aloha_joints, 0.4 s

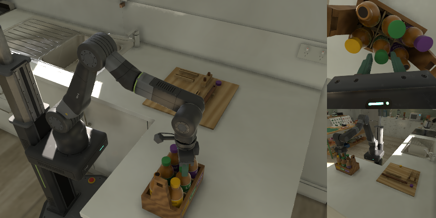R joints 2 39 62 0 79 -28, 636 -87 1082, 0 0 -100, -44 90 0, 44. Torso joints 476. Camera 827 -724 1924, -29 70 -65, 92 39 0
[0.039, 0.679, 1.078, 0.003, 1.379, -0.491, 0.40, 0.476]

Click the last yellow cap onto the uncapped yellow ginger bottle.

[0.033, 0.638, 1.073, 0.003, 1.425, -0.485, 0.40, 0.476]
